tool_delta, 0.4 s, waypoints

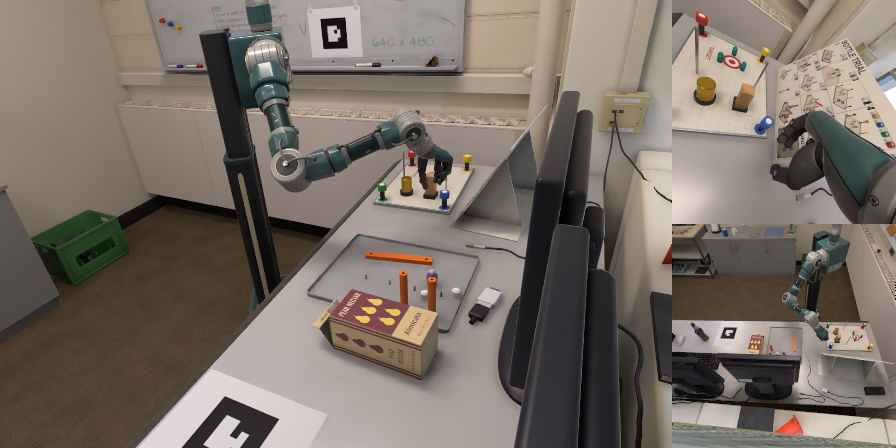R 224 542 1160, -2 100 1, 81 1 58, 33, tips 15 22 124, 23 71 126, 7 71 125, -10 40 66, -22 39 60. Base. Camera 1420, -5 49 87, 99 10 0

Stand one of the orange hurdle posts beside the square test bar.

R395389495500499547501t500500500i500499500m500500500r500500500l500500500 B500500500
